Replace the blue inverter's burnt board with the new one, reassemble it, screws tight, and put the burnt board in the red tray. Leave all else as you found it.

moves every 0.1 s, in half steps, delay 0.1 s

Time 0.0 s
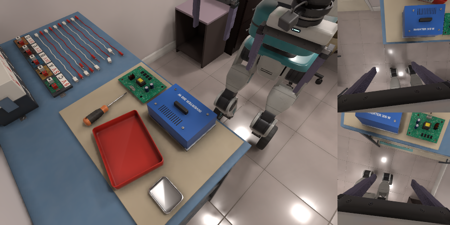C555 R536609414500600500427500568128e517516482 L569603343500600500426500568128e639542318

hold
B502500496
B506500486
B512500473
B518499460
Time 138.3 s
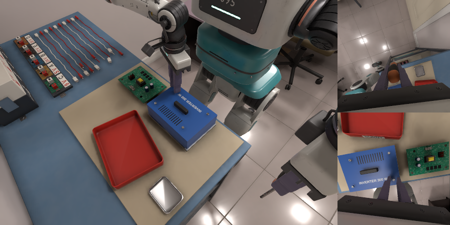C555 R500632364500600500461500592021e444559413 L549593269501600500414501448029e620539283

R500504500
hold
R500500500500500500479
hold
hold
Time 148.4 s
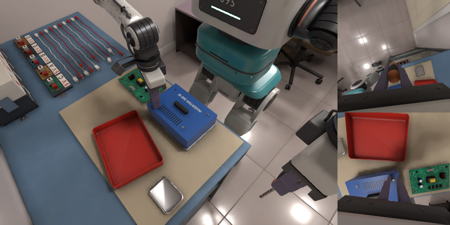C555 R482633349500600500462500592021e444558413 L549593269500600500414501448029e621539283

hold
R500500500500492500500
R500500500500458500500e500498500
R500500500500420500500
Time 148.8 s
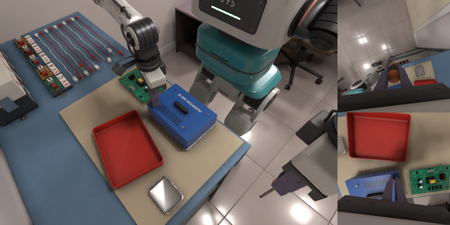C555 R482633349500600500455500589008e444558413 L549593269500600500414501448029e621539283

R498500501500404500500
R498500501500402500500e501504497
R498500501500402500500
R498500501500402500500
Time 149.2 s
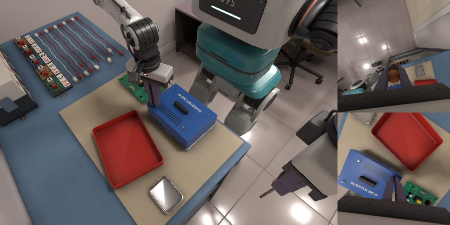C555 R482633349500600500407500537008e444559413 L549593269500600500414501448029e621539283

R498500501500402500500e500502500
R498500501500402500500
R498500501498402501500
R498500501498402501500
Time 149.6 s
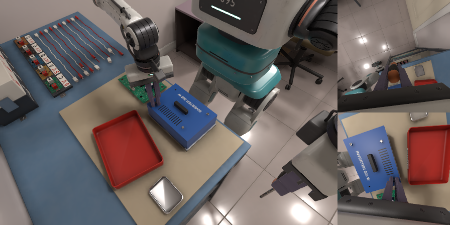C555 R482633349501600500407501463008e444560413 L549593269500600501414501448029e621539283

R498500501501402502500e501500497
R500500500501400502500
R500500500500400500500
R500500500500402500500e500500500
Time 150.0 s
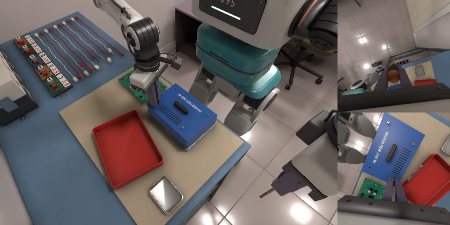C555 R482633349500600500458500409008e444561413 L549593269500600501414501448029e621539283

R500500500500402500500
R500500500500402500500
R500502500500402500500
R498500501500402500500e500500500
